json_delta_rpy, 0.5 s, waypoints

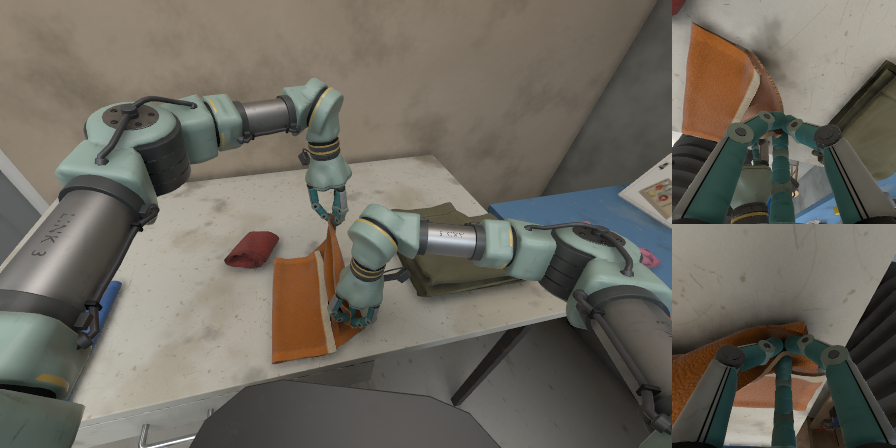R 424 10 802, -6 14 -99, -99 10 8, 5, tips 0 -10 147, 10 4 147, -9 5 141. L 595 63 930, -7 -12 -99, 96 -29 -4, 0, tips 0 4 147, 8 -1 148, -7 -9 148. Base. Head 6 42. Camera 110 9 1350, 74 8 -67, 10 -99 0

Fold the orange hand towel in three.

{"right": {"position": {"x": -3.8, "y": -2.6, "z": 13.2}, "rotation": {"roll": -1.4, "pitch": -0.6, "yaw": -0.5}, "grip": 0.01, "thumb": {"thumb_x": 0.0, "thumb_y": -0.2, "thumb_z": -0.4}, "index": {"index_x": -0.9, "index_y": 1.1, "index_z": -0.5}, "middle": {"middle_x": 14.1, "middle_y": -7.0, "middle_z": -6.9}}, "left": {"position": {"x": 0.7, "y": 0.0, "z": -2.4}, "grip": 0.31, "thumb": {"thumb_x": 0.0, "thumb_y": -29.9, "thumb_z": -21.6}, "index": {"index_x": -35.7, "index_y": 17.6, "index_z": -32.3}, "middle": {"middle_x": 35.4, "middle_y": 24.8, "middle_z": -33.8}}}
